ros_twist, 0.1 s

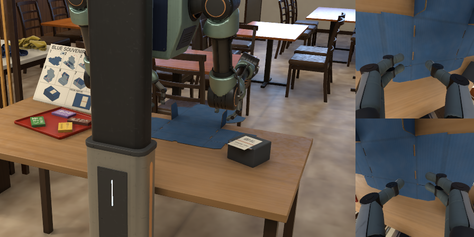R 475 -155 106, 0 36 -93, -1 -93 -36, 40, tips 0 -29 145, 12 28 147, -12 28 147. L 476 150 106, 0 -37 -93, 0 -93 37, 40, tips 0 29 146, 12 -28 147, -12 -28 147. Base. Camera -1281 -653 715, 88 35 -33, 38 -92 3

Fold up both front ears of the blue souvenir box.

right_twist: {linear: {x: -0.204, y: -0.052, z: -0.099}, angular: {x: -0.38, y: 0.11, z: -0.02}}
right_gripper: {position: 0.040}
right_thumb: {thumb_x: 0.000, thumb_y: 0.000, thumb_z: 0.000}
right_index: {index_x: 0.000, index_y: 0.000, index_z: 0.000}
right_middle: {middle_x: 0.000, middle_y: 0.000, middle_z: 0.000}
left_twist: {linear: {x: -0.201, y: 0.058, z: -0.094}, angular: {x: 0.40, y: 0.19, z: 0.01}}
left_gripper: {position: 0.040}
left_thumb: {thumb_x: 0.000, thumb_y: 0.000, thumb_z: 0.000}
left_index: {index_x: 0.000, index_y: 0.000, index_z: 0.000}
left_middle: {middle_x: 0.000, middle_y: 0.000, middle_z: 0.000}
cmd_vel: {linear: {x: 0.000, y: 0.000}, angular: {z: 0.00}}
